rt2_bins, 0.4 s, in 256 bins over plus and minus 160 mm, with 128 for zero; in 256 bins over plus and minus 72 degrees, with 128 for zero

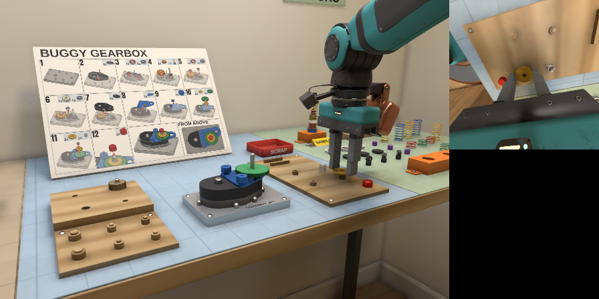R 391 -235 835, 0 0 -100, 93 -36 0, 34. Camera 132 411 1044, 64 -73 -26, -75 -66 0

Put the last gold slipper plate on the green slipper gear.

0 144 168 161 128 128 128 198
